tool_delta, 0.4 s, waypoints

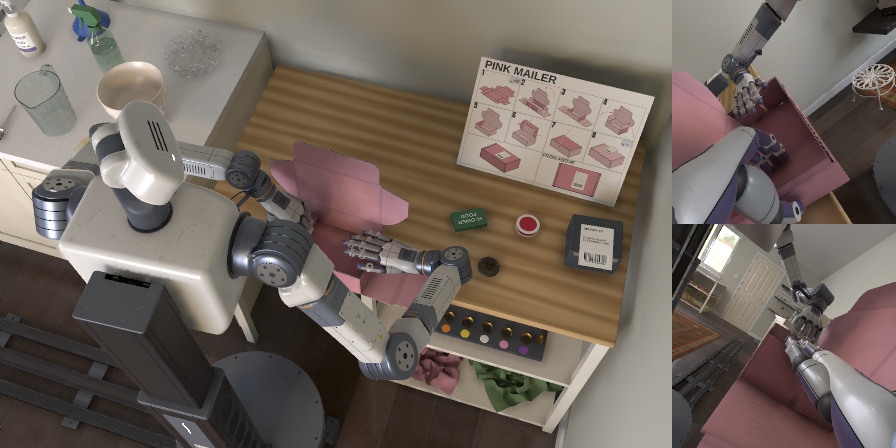R -14 1591 839, -56 82 11, -75 -57 34, 29, tips 53 105 74, 27 143 97, 4 154 102, -18 145 98, -41 123 83. L -224 1541 928, -2 100 -4, -92 0 39, 51, tips 15 -14 125, 21 -79 125, 4 -82 126, -12 -77 122, -27 -78 109. Base. Camera 2399, -6 85 52, 100 7 0

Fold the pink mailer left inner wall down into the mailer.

R499494509501503503502t499498504i500500500m500500500r500500499l499496505 L503506505500516500492t500494499i500503499m500502499r500501500l500502500 B500500500
